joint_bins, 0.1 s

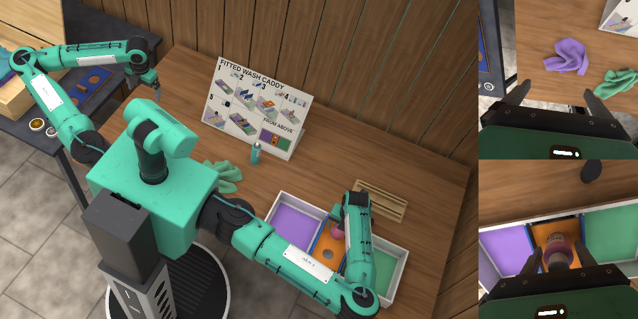R joints 76 102 -90 121 86 -77 19, 354 -549 99, 0 0 -100, 0 -100 0, 66. L joints 109 69 -93 128 105 -98 59, 425 311 275, -1 0 -100, -1 -100 0, 110. Torso joints 617. Base. Camera -450 -455 1562, 51 21 -84, 46 -89 6

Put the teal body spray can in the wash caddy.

129 129 130 128 129 126 128 154 128 128 128 128 128 128 128 255 128 128 128 128
